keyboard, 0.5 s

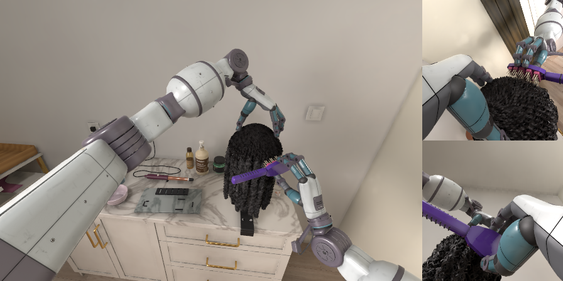R 237 373 490, -41 -9 91, 5 -100 -7, 53, tips 21 19 153, 30 93 155, 5 93 154. L 179 289 620, -1 100 1, -97 -1 26, 119, tips 22 15 151, 30 -126 155, 5 -131 154. Base. Head 6 29. Camera 750, 0 48 88, 100 0 0

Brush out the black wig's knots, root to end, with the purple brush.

R> a1 f26 w1 i8 j4 x15 L> x11
